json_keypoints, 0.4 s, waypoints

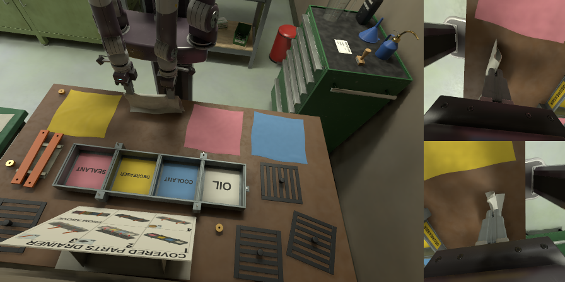R 275 -91 117, 0 0 -100, -100 0 0, 2. L 272 86 118, 0 0 -100, 100 1 0, 3. Base. Camera 916 264 812, -53 2 -85, -9 99 8
{"right": {"points": [275.2, -91.5, 237.4, 286.3, -91.2, 117.4, 264.4, -91.2, 117.4]}, "left": {"points": [271.9, 86.0, 238.0, 283.1, 86.3, 118.0, 260.6, 86.1, 118.0]}, "base": [0.0, 0.0, 0.000]}

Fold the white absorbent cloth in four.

{"right": {"points": [301.9, -91.4, 218.8, 312.7, -91.1, 98.8, 292.1, -91.1, 98.7]}, "left": {"points": [299.0, 85.8, 219.1, 309.7, 86.1, 99.2, 288.8, 85.9, 99.1]}, "base": [0.2, 0.1, -0.001]}
